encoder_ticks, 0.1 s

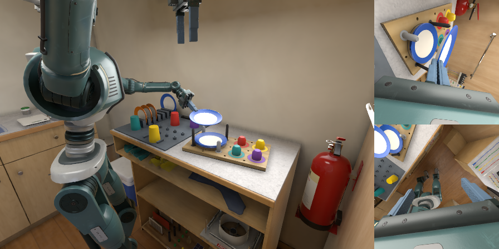R joints 157 39 -121 94 -41 104 -133, 360 -209 1374, 0 0 -100, 0 -100 0, 110. L joints 40 57 -45 90 113 -52 24, 535 227 1018, 35 -77 -53, 13 -52 84, 2. Torso joints 489. Base. Camera 200 -749 1341, 26 89 -37, 96 -29 -2
3837,2493,676,3120,1587,3237,539,110,2507,2701,1536,3068,3334,1455,2321,2,489,0,0,2048

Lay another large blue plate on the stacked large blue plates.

3838,2493,676,3121,1587,3237,539,110,2482,2650,1528,3063,3325,1518,2358,0,489,0,0,2048
